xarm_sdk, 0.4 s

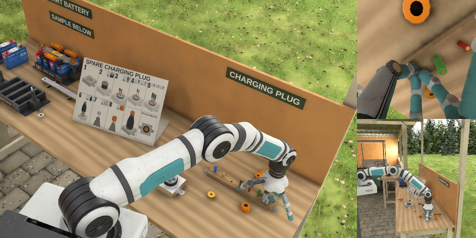R 603 -424 37, 0 0 -100, 95 -30 0, 7, tips 0 -11 147, 109 -35 132, 7 10 147, -8 9 147, -109 -36 133. Base. Camera -404 -348 1207, 73 22 -65, 33 -94 5
arm.set_servo_cartesian([603.3, -424.4, 37.4, 180.0, -0.1, 72.3])
arm.set_gripper_position(36)
arm.move_thumb(0.0, -10.8, 146.8)
arm.move_index(109.4, -35.3, 131.7)
arm.move_middle(6.5, 9.5, 146.9)
arm.move_ring(-7.7, 8.9, 147.2)
arm.move_little(-108.6, -35.7, 132.7)
base.move(0.0, 0.0, 0.0)

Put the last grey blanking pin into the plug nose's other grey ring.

arm.set_servo_cartesian([602.2, -421.3, 58.8, 180.1, -0.2, 72.3])
arm.set_gripper_position(0)
arm.move_thumb(0.0, -1.0, 141.2)
arm.move_index(100.0, -32.2, 138.6)
arm.move_middle(1.6, 2.0, 142.1)
arm.move_ring(-1.4, 2.4, 142.2)
arm.move_little(-99.6, -32.7, 139.7)
